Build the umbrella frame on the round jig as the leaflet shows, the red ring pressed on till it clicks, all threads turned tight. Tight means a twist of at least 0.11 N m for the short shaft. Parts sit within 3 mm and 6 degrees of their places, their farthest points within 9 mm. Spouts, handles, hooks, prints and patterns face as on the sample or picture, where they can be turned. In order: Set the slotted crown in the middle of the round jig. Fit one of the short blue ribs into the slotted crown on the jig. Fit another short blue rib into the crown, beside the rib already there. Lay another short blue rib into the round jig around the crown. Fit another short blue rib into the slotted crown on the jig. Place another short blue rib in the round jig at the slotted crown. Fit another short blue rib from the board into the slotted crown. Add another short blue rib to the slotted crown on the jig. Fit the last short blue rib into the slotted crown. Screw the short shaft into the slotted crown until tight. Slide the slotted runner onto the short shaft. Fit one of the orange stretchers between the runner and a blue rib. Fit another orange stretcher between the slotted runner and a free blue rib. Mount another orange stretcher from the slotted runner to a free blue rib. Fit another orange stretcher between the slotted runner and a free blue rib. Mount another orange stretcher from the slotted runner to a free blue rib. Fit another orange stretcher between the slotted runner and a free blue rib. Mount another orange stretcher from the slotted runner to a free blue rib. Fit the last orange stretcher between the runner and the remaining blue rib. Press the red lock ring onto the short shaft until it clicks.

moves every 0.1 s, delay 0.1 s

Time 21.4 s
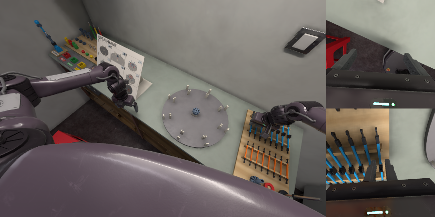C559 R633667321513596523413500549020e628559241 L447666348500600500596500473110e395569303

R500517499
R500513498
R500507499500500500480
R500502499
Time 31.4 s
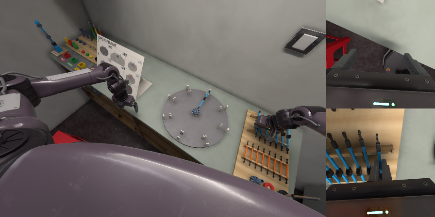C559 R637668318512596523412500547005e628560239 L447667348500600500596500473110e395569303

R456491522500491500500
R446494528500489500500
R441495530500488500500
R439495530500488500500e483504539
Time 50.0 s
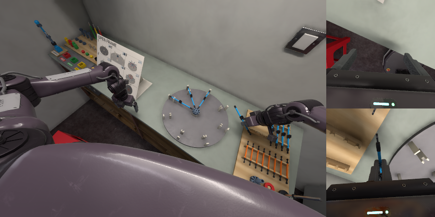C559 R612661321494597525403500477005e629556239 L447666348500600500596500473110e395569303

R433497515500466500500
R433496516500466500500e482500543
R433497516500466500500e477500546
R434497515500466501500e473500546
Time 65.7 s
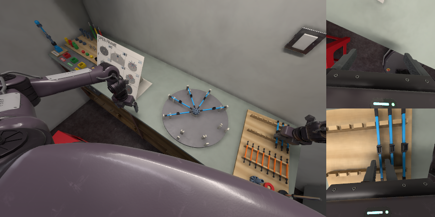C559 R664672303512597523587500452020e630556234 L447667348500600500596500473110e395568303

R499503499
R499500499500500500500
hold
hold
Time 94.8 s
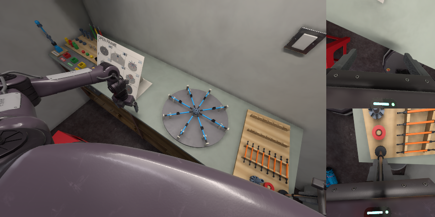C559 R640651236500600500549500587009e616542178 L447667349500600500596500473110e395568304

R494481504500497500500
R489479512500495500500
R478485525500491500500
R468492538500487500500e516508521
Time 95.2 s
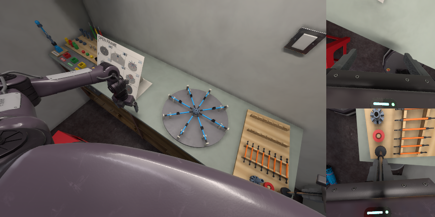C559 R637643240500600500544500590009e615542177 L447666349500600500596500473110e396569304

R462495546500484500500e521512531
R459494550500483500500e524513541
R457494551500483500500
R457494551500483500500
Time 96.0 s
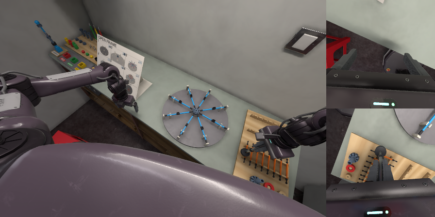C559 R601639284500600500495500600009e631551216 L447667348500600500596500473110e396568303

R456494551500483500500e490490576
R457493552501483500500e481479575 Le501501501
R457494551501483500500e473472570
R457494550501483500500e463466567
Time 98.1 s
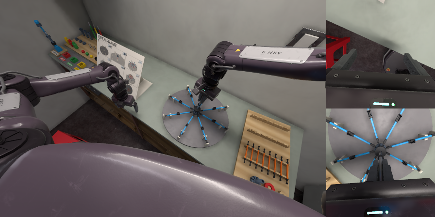C559 R553639343500600500432500573009e591536288 L447667348500600500596500473110e396568303

hold
hold
R500501499500489500500e480476504
R500504499500479501500e465459505
R502505499500483500500e470472504
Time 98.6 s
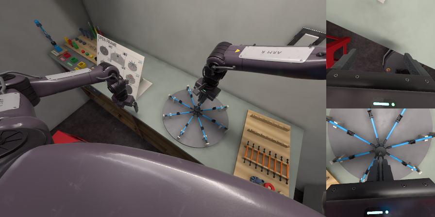C559 R553640343500600500427500569009e588531288 L447666348500600500596500473110e395568303

R502508498500491500500e482492504
R502507498500496500500
hold
R502503498
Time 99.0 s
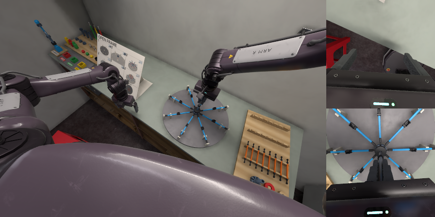C559 R554642344500600500416500555009e580523289 L447667348500600500596500473110e396568303

R501503498500500500500
hold
hold
R501503498500505500500
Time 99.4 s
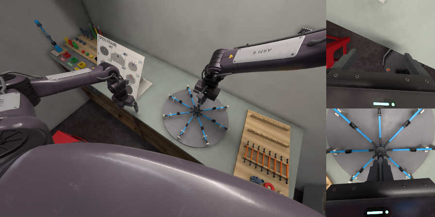C559 R554642344500600500416500555009e580524290 L447667348500600500596500473110e396568303

R501503498500513500500
R501503498500529500500
R501503498500544500500
R501503499500552500500e518528501
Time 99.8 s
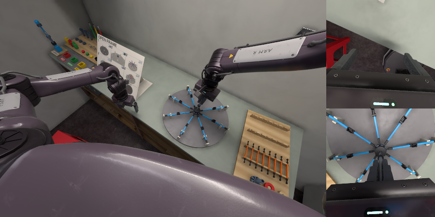C559 R553642344500600500430500572009e581525290 L447667348500600500596500473110e396568303

R501503498500555500500e522536500
R502503498501557500500
R502503498501557501500
R502503498500557500500
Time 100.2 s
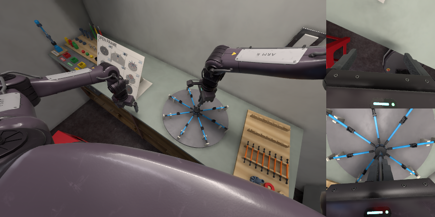C559 R553642344501600500503500600009e589536289 L447667348500600500596500473110e396568303

R501503498500558500500
R502503498500557500500e503514500
R502503498500557500500
R501503498500557500500
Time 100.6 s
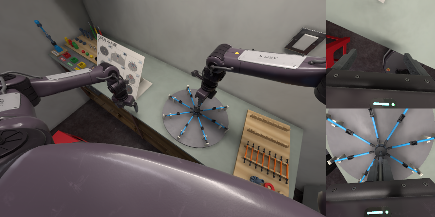C559 R553643344500600500577500563009e592542288 L447667348500600500596500473110e396568303

R501503498500557500500
R502503498500557500500e500508500
R502503498500557500500e499504501
R501503498500557500500e499504501
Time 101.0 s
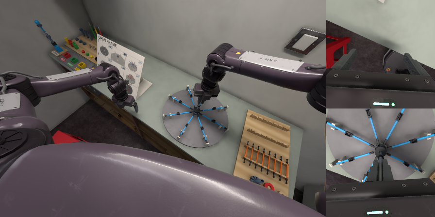C559 R553643344500600500599500484009e593546288 L447667348500600500596500473110e396568303

R501503498500557500500e498502501
R502503498500557500500e498502501 Le502500502
R502503498500557500500e499505500
R501503498500557500500e499504501
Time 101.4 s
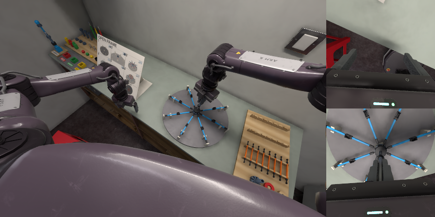C559 R553643344500600500553500415009e593546288 L447667348500600500596500473110e396568303

R501503498500557500500e498503501
R501503498500557500500e498502501
R502503498500557500500e499504501
R501503498500557500500e499505501
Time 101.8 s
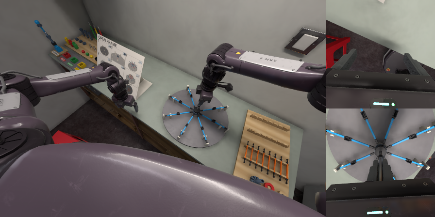C559 R553642344500600500471500404009e593546288 L447667348500600500596500473110e396568303

R502503498500557501500e499502501 Le502500502
R502503498500557501500e499503500 Le502501502
R501503498500557500500e499505501
R501503498500557500500e500507501
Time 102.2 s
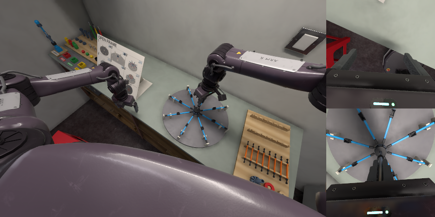C559 R553643344500600500409500458009e594546288 L447667348500600500596500473110e396568303

R501503498500556500500
R501503498500555500500e501513498
R502503498500550501500
R501503498501536501500
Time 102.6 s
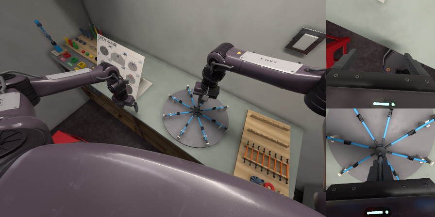C559 R553643344501600500408501539009e594549287 L447667348500600500596500473110e396568303

R501503498501520500500e502524497
R501503499500509500500
R502503499
R502503498
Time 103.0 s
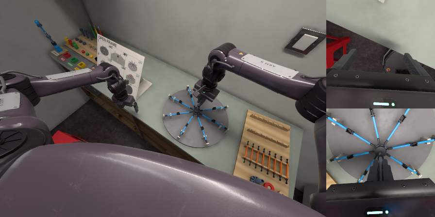C559 R553643344501600500427501569009e595556287 L447667348500600500596500473110e396568303

hold
R502503498500501500510
R502503498500501500509
hold
hold
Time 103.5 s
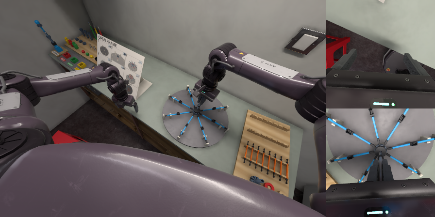C559 R553643344500600500428500570009e595556287 L447667348500600500596500473110e396568303

hold
hold
R501498498501499500500
R500499498500494500500
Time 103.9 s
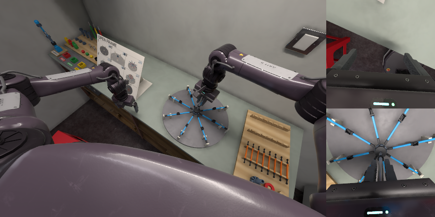C559 R553644343500600500428500570018e595556286 L447667348500600500596500473110e396568303

R500499499500487500500e496496503
R501499499500472500500e496481503
R501499498500457501500e496477504
R501499498500449500500
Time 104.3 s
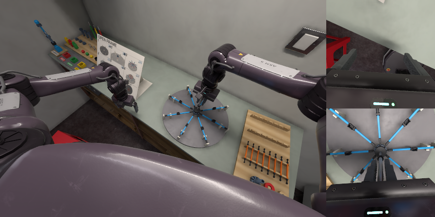C559 R553643343500600500414500551018e595552287 L447666348500600500596500473110e396568303

R501499498500446500500e495486504
R501499499500445500500
R500499499500444500500
R500500498500444500500
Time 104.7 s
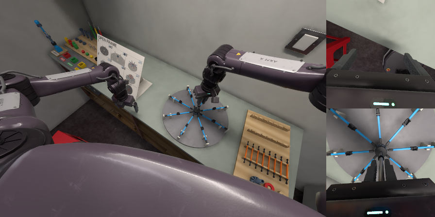C559 R554644344500600500404500474018e593546288 L447667348500600500596500473110e396568303

R501499498500444500500
R501499498500444500500
R500499499500444500500
R500499499500444500500e490487503
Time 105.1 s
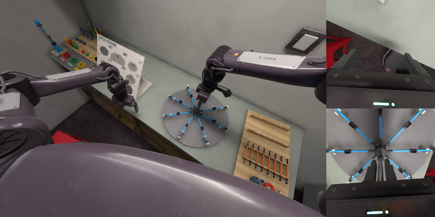C559 R553644343500600500456500410018e591541288 L447667348500600500596500473110e396568303

R501499499500445500500
R501499498500445501500e493493502
R501499498500444501500e498500501
R501500498500444500500e499502501
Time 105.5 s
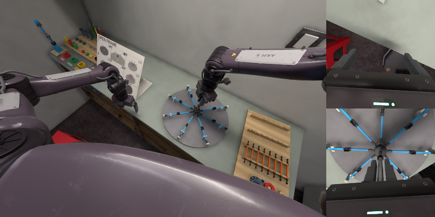C559 R553643343500600499538499408018e589535289 L447666348500600500596500473110e396568303

R501500499500444500500e497503502
R501499499500444500500e497503502
R500499499500444500500
R500499499500444500500e498500501
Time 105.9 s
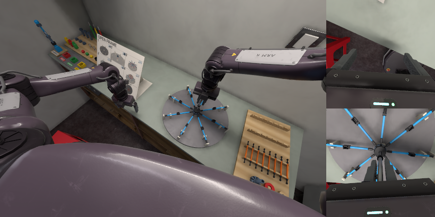C559 R553643343500600499595499468018e588535289 L447667348500600500596500473110e396568303

R500499498500444501500e500505501
R501500498500444501500e499503501
R501499499500444500500e497499501
R501499499500445500500e498501501
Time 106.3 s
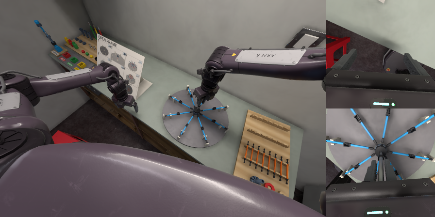C559 R553643343500600499586500550018e588535289 L447667348500600500596500473110e396568303

R500499498500444500500e498501501
R500500498500444500500e498501501
R500499499500444501500e499502501
R501499499500444501500
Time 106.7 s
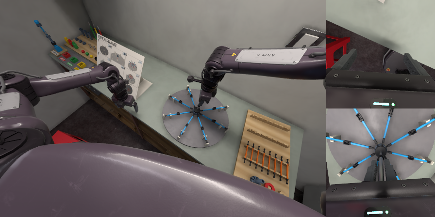C559 R553643343501600500520500598018e588534289 L447666348500600500596500473110e396568303

R501499499500444500500
R500499498500446500500
R500499498500452500500
R501500499500466500500e484486502
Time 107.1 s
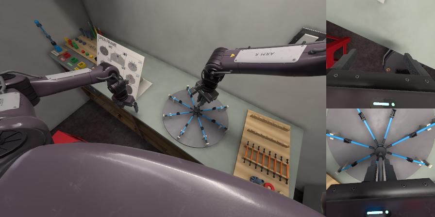C559 R553643343500600500440500580018e585530289 L447667348500600500596500473110e396568303

R501500499500481500482e480484502
R501499498500492500500
hold
hold
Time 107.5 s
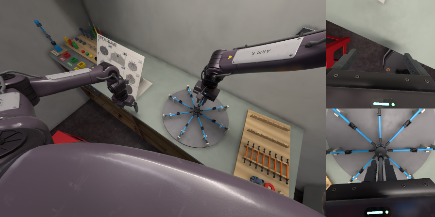C559 R553643343500600500416500555018e580524289 L447666348500600500596500473110e396568303

hold
hold
hold
hold
R501499499500505500500
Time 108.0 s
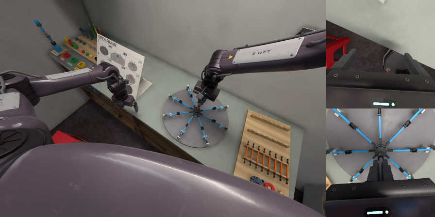C559 R553643343500600500416500555009e580524289 L447666348500600500596500473110e396568303

R501499499500513500500
R501499499500528500500
R501500499500543500500
R500500499501552500500e518525500
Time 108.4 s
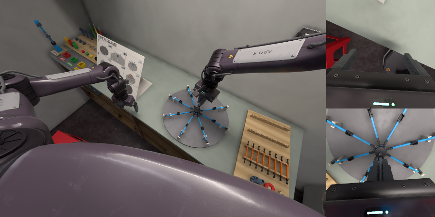C559 R553643343500600500437500578009e582526289 L447666348500600500596500473110e396568303

R501500498501555500500e521531499
R502500499500555500500
R502500499500556501500
R501499498500556500500
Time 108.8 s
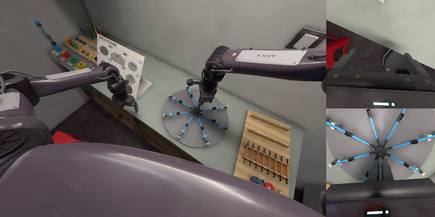C559 R553643344500600500515500599009e589536289 L447667348500600500596500473110e396568303

R501500498500556499500
R501500498500556499500e501512501
R501499498500556500500
R501500498499556500500
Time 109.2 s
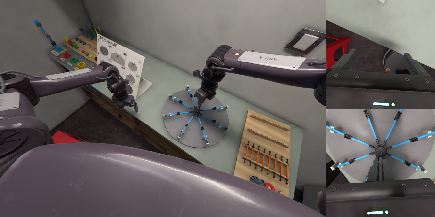C559 R553643343500600500584500554009e592542288 L447667348500600500596500473110e396568303

R501500498499556500500
R501499497500556500500e498504501 Le502501502
R500499497500555500500e496500502 Le502501502
R500500497499555500500e496503502
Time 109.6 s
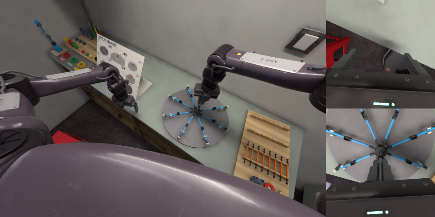C559 R553643343500600501596500472009e594546287 L447667348500600500596500473110e396568303

R500500498499556500500e495502503 Le502505500
R500500498499556500500e495501503
R500499498499556500500e497502502 Le502504501
R500499498500556501500e497500502 Le502500502
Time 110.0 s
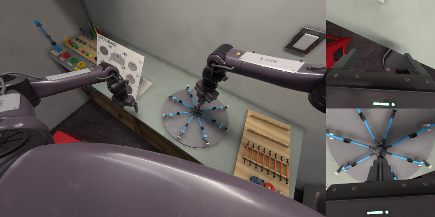C559 R553643344500600500543500410009e594546287 L447666348500600500596500473110e396569302

R500500498500556501500e498502501 Le502500502
R500500498500556501500e497501502 Le502501502
R500499498500556501500e497502502 Le502501502
R500499499500556500500e498503502
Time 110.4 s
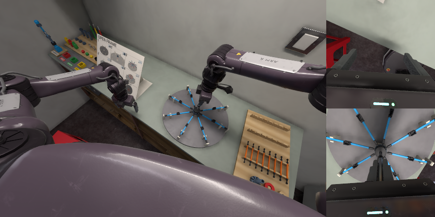C559 R553643343500600500461500408009e594547287 L447666348500600500596500473110e395569302

R500500499500556500500e496501502
R500500499500556501500e499501502
R501500499501556501500e499502501 Le502501502
R501500499501556500500e500505501
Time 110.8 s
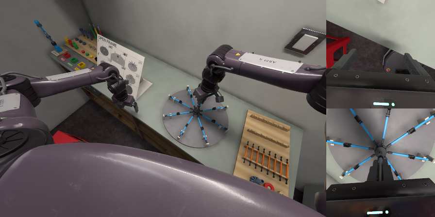C559 R553644343500600500405500469009e593547288 L447667348500600500596500473110e396569303

R501499499500556500500
R501499499500554500500e500512500
R501500499501549500500
R501500498501534500500
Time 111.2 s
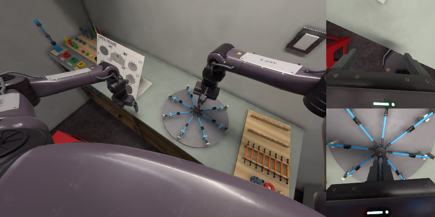C559 R553643343500600499412501548009e594550287 L447666348500600500596500473110e396569302

R501499499501519500510e501522497
R501499499500509500509
hold
hold
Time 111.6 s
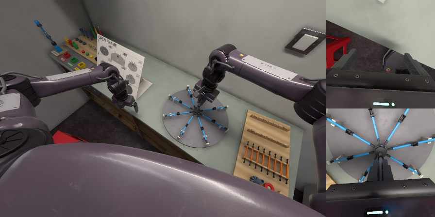C559 R553644343500600500428500570009e595557286 L447667348500600500596500473110e396569303

hold
hold
hold
hold
R500500498500494500500
